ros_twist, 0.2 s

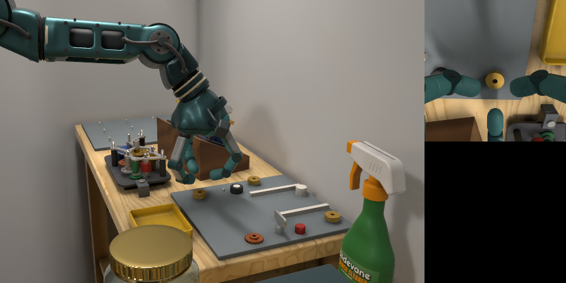R 443 72 45, -1 0 -100, -99 12 1, 36, tips 0 -26 137, 23 13 136, -23 13 137. Base. Camera 458 -701 379, 1 95 -32, 100 -1 1

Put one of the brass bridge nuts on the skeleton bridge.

twist: {linear: {x: 0.000, y: 0.002, z: -0.001}, angular: {x: 0.00, y: 0.00, z: 0.00}}
gripper: {position: 0.035}
thumb: {thumb_x: 0.000, thumb_y: 0.000, thumb_z: 0.000}
index: {index_x: 0.000, index_y: 0.000, index_z: 0.000}
middle: {middle_x: 0.000, middle_y: 0.000, middle_z: 0.000}
cmd_vel: {linear: {x: 0.000, y: 0.000}, angular: {z: 0.00}}
